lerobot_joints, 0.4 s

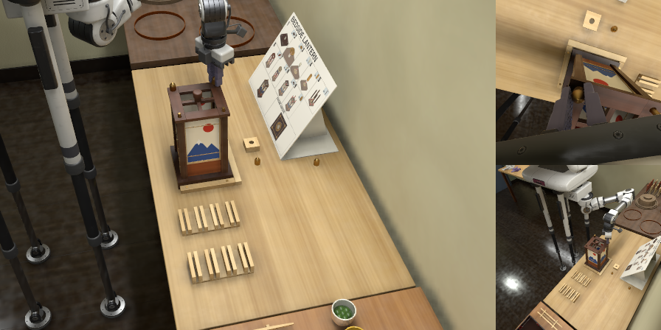R joints -42 101 78 132 74 91 59, 551 -151 275, 1 0 -100, 50 -87 1, 17. Torso joints 663. Base. Camera 294 -1493 1275, 18 69 -70, 97 -24 2
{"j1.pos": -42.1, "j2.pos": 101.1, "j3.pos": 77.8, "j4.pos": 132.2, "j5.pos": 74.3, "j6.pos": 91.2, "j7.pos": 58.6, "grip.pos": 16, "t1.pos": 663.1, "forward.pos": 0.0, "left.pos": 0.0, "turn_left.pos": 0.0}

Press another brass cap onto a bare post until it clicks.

{"j1.pos": -41.9, "j2.pos": 100.5, "j3.pos": 79.1, "j4.pos": 132.1, "j5.pos": 75.0, "j6.pos": 90.8, "j7.pos": 58.7, "grip.pos": 10, "t1.pos": 662.9, "forward.pos": 0.0, "left.pos": 0.0, "turn_left.pos": 0.0}
